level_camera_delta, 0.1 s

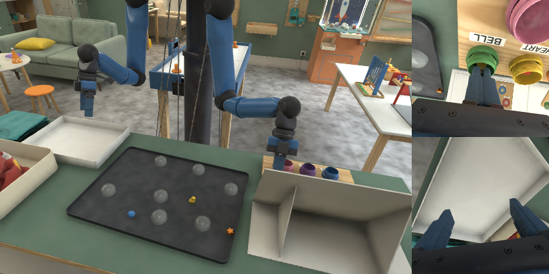R -465 491 918, -12 95 -29, 54 -18 -82, 94. L 263 556 644, -10 90 -43, 97 0 -23, 4. Base. Camera 625, 2 55 84, 100 -4 0

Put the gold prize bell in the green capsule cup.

R500500500 L500504501500500500515 B500500500
